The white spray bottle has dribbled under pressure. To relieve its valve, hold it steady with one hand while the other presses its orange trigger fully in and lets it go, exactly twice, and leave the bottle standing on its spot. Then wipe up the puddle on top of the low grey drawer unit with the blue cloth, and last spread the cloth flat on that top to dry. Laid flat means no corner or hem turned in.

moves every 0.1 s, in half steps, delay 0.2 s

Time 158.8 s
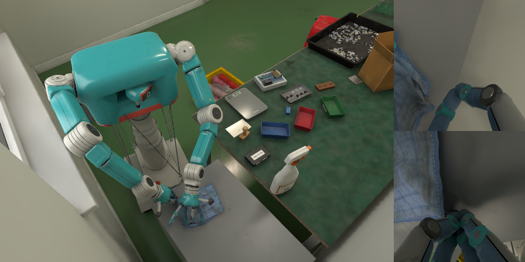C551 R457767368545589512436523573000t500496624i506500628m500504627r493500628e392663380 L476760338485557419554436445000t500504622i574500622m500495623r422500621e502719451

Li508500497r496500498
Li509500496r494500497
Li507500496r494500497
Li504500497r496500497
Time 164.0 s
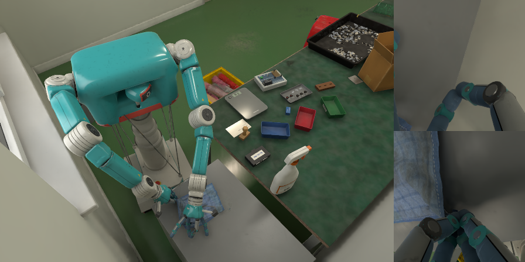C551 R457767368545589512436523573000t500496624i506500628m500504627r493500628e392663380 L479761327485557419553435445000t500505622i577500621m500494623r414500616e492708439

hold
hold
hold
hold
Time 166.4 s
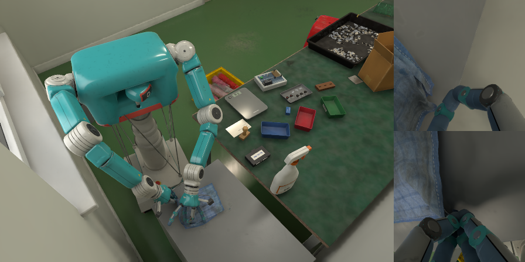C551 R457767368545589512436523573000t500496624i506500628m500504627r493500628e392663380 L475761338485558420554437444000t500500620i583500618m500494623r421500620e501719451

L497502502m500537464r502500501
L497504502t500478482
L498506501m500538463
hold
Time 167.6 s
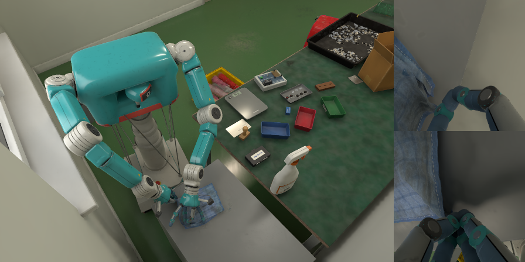C551 R457767368545589512436523573000t500496624i506500628m500504627r493500628e392663380 L475761338485558420553436444000t500499620i580500619m500493624r425500622e501719451

hold
hold
Li496500502
Li495500502
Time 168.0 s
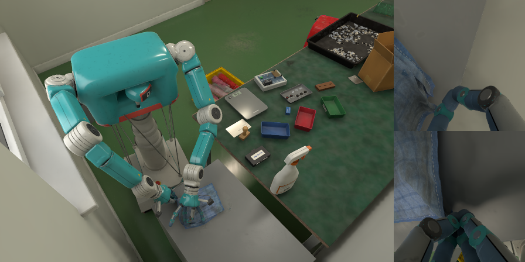C551 R457767368545589512436523573000t500496624i506500628m500504627r493500628e392663380 L475761338485558420553436444000t500499620i580500619m500493624r425500622e501719451

hold
Li496500502
Li497500502
hold
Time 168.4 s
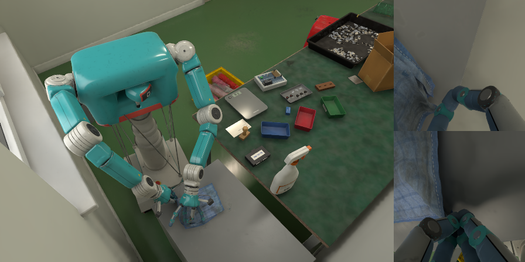C551 R457767368545589512436523573000t500496624i506500628m500504627r493500628e392663380 L475761338485558420553436444000t500499620i580500619m500493624r425500622e501719451

Li496500502
Li495500502
hold
Li496500502
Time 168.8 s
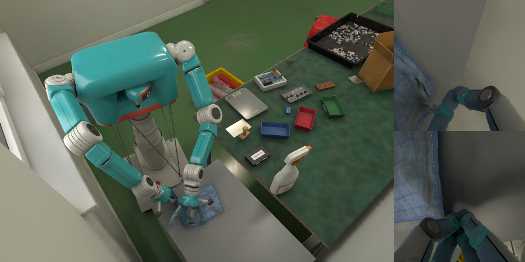C551 R457767368545589512436523573000t500496624i506500628m500504627r493500628e392663380 L475761338485558420553436444000t500499620i580500619m500493624r425500622e501719451

Li497500502
hold
hold
Li495500502
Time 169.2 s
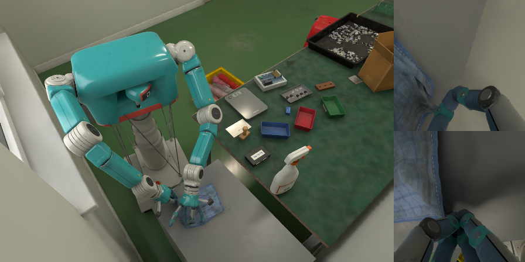C551 R457767368545589512436523573000t500496624i506500628m500504627r493500628e392663380 L475761338485558420553436444000t500499620i580500619m500493624r425500622e501719451

hold
hold
Li497500502
hold
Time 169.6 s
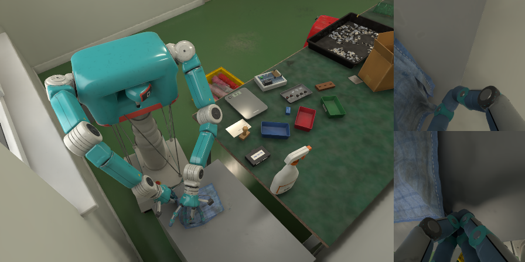C551 R457767368545589512436523573000t500496624i506500628m500504627r493500628e392663380 L475761338485558420553436444000t500499620i579500619m500493624r425500622e501719451

hold
Li496500502
hold
hold
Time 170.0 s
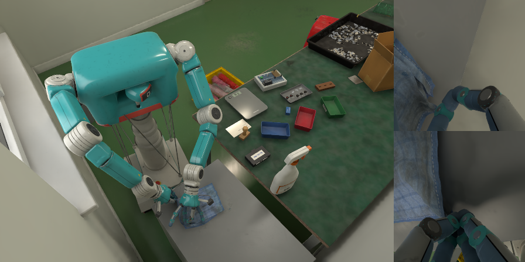C551 R457767368545589512436523573000t500496624i506500628m500504627r493500628e392663380 L475761338485558420553436444000t500499620i580500620m500493624r425500622e501719451

hold
hold
L499508498i496500502
L499508496
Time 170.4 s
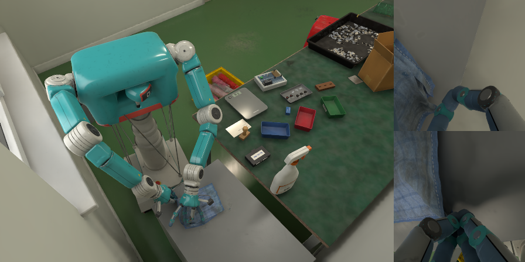C551 R457767368545589512436523573000t500496624i506500628m500504627r493500628e392663380 L475761338485558420553436444000t500499620i579500620m500493624r425500622e501719451

L503508490
L507508485
L508508484
L510508483
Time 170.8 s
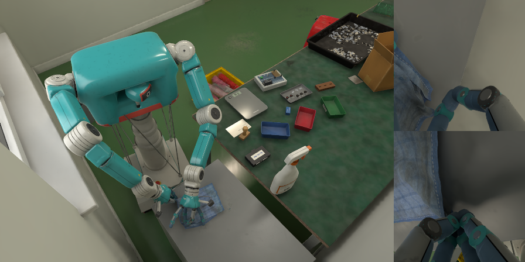C551 R457767368545589512436523573000t500496624i506500628m500504627r493500628e392663380 L476761336485558420553436444000t500499620i576500621m500493624r425500622e500717448

L510508483
L510508483
L511508485500500503500
L511508485t500482485i498500501m500533471r504500502
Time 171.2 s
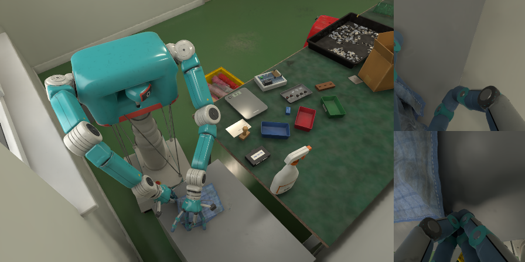C551 R457767368545589512436523573000t500496624i506500628m500504627r493500628e392663380 L478761332485558420554436444000t500499620i573500623m500493624r425500622e498713444

L509506489t500488490i495500502m500526480r506500502
L507506493t500495495i494500502m500517489r506500502
Lt500501499m500506496r506500502
L498504501t500501500i507500498m500504498r497500499
